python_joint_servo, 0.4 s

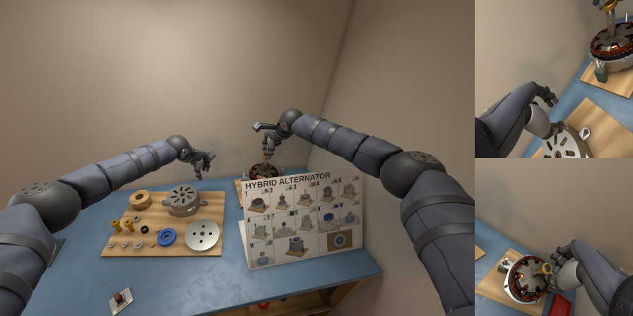R joints 86 29 -88 59 69 -56 33, 748 -201 224, -1 3 -100, 100 6 -1, 10, tips 16 32 125, 24 64 126, 5 49 123, -10 43 56, -22 41 51. L joints 81 18 -91 58 69 -47 26, 726 72 162, 1 0 -100, -93 36 -1, 39, tips 15 -20 124, 23 -74 126, 6 -74 125, -10 -40 66, -21 -39 59. Torso joints 808. Base. Camera 137 -9 674, 79 -8 -60, -10 -99 0
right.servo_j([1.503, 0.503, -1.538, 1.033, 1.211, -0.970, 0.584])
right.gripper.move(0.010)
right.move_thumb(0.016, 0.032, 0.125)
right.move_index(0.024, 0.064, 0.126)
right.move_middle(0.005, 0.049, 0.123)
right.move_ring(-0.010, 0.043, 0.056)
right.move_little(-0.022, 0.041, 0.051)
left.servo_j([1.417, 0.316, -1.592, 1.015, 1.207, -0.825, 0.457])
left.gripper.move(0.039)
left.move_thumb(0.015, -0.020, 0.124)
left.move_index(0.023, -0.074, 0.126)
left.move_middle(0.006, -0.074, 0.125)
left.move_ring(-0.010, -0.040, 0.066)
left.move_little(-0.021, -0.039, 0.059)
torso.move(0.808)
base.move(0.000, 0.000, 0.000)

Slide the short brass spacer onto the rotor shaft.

right.servo_j([1.484, 0.498, -1.538, 1.022, 1.200, -0.952, 0.585])
right.gripper.move(0.000)
right.move_thumb(0.019, 0.043, 0.122)
right.move_index(0.022, 0.053, 0.122)
right.move_ring(-0.011, 0.043, 0.056)
right.move_little(-0.021, 0.041, 0.051)
left.servo_j([1.416, 0.315, -1.591, 1.011, 1.208, -0.825, 0.455])
left.move_thumb(0.015, -0.020, 0.125)
left.move_middle(0.006, -0.074, 0.126)
left.move_little(-0.021, -0.039, 0.060)
